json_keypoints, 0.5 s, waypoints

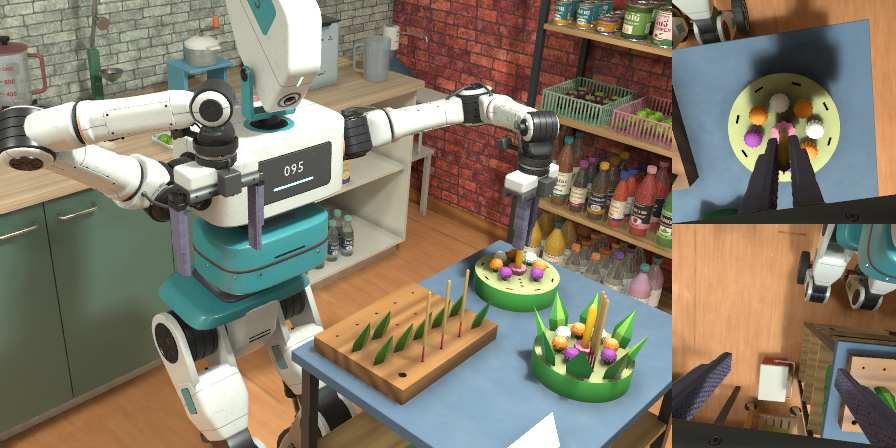R 302 -278 1107, 0 0 -100, 0 100 0, 128. L 436 390 961, 0 1 -100, -5 100 1, 13. Base. Camera 1262 -897 1752, -66 60 -46, 66 75 3
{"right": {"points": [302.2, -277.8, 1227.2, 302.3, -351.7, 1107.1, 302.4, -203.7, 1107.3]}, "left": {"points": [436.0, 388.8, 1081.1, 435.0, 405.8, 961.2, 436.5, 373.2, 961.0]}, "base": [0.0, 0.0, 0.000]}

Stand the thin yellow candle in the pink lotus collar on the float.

{"right": {"points": [303.3, -277.2, 1226.9, 303.3, -351.1, 1106.9, 303.3, -203.1, 1106.9]}, "left": {"points": [436.3, 389.5, 1059.3, 435.4, 399.9, 939.3, 436.4, 379.8, 939.3]}}
